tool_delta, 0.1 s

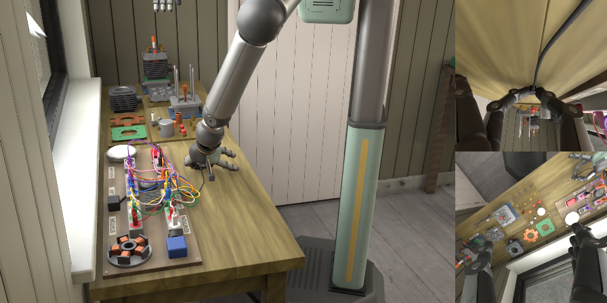R -188 232 1641, 0 100 0, -24 0 -97, 126, tips 0 -75 145, 23 74 147, 0 74 147, -23 74 147. L -85 670 1322, -15 75 65, -98 -2 -19, 7, tips 0 16 145, 23 -103 129, 0 -9 145, -23 -101 131. Base. Camera 686, 0 43 90, 100 1 0

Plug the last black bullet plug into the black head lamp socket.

R500500500 L504497503500501500493t500475487i500510508m500532480r500506505 B500500500
